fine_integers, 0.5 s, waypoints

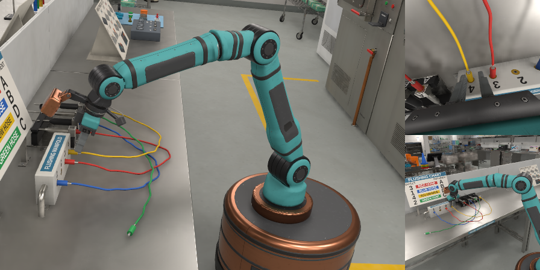R 937 100 78, 33 -10 -94, 29 96 0, 26. Camera 1182 1434 785, -40 -81 -43, -91 39 10
93711,9981,7846,4075,27653,-670,2644

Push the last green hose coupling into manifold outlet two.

88032,27291,11009,-4406,27348,870,2644
